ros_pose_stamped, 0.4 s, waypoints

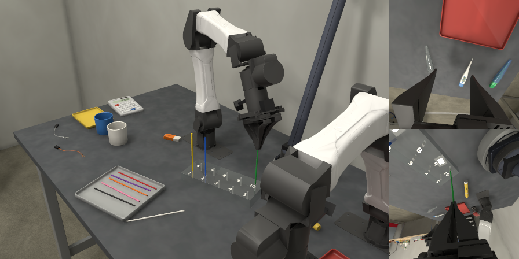R 139 -16 151, 13 45 -88, -96 27 0, 3. L 399 296 109, -5 -1 -100, 5 100 -2, 75. Camera 822 521 655, -58 -67 -47, -75 66 -2
right_pose: {position: {x: 0.1391, y: -0.0159, z: 0.1507}, orientation: {x: -0.584, y: 0.774, z: 0.146, w: 0.196}}
right_gripper: {position: 0.0027}
left_pose: {position: {x: 0.3986, y: 0.2964, z: 0.1088}, orientation: {x: -0.026, y: -0.999, z: 0.008, w: 0.025}}
left_gripper: {position: 0.0750}

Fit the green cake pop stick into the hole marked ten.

right_pose: {position: {x: 0.1392, y: -0.0158, z: 0.1443}, orientation: {x: -0.588, y: 0.771, z: 0.146, w: 0.197}}
right_gripper: {position: 0.0000}
left_pose: {position: {x: 0.3987, y: 0.2964, z: 0.1088}, orientation: {x: -0.026, y: -0.999, z: 0.008, w: 0.025}}
